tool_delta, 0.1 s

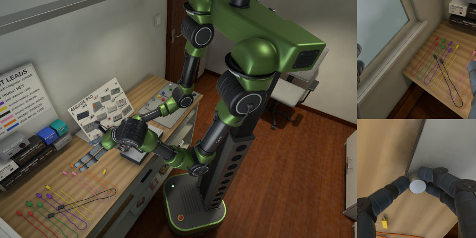R -282 1119 797, 4 100 -2, 100 -4 -4, 14, tips 0 -17 145, 12 10 146, -12 18 146. L -293 662 443, -81 53 -25, -7 34 94, 126, tips 0 75 145, 12 -75 147, -12 -74 146. Base. Camera 1184, 5 72 70, 100 -7 0

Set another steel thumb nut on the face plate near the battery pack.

R500503500502498550486t500509497i500495498m500490496 L500500500t500499500i500500500m500500500 B500500500
